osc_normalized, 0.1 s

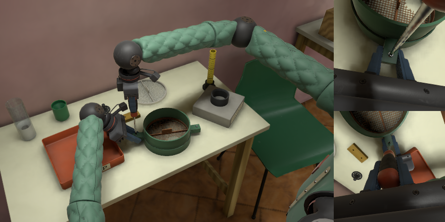R 774 70 197, 1 0 -100, -67 74 0, 28. L 774 69 28, -48 -51 -71, -73 69 0, 26. Camera 190 665 940, 43 -59 -68, -81 -59 -1

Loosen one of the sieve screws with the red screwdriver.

[0.000, 0.000, 0.000, 0.000, 0.000, 0.000, 1.00, 0.000, 0.000, 0.000, 0.000, 0.000, 0.000, 1.00]
